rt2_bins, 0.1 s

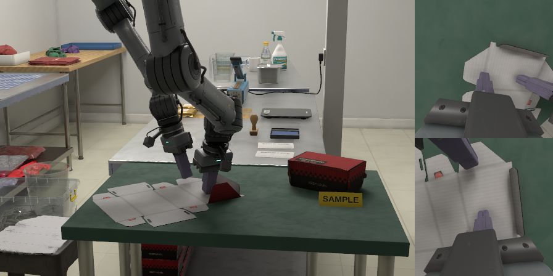R 308 -75 17, 4 32 -95, 99 -11 0, 0. L 313 39 30, 21 -21 -95, -10 -98 20, 0. Base. Camera -600 -1349 551, 56 79 -24, 81 -58 -1

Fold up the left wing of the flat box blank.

0 128 128 128 128 128 128 241 131 138 126 139 137 127 255 128 128 128
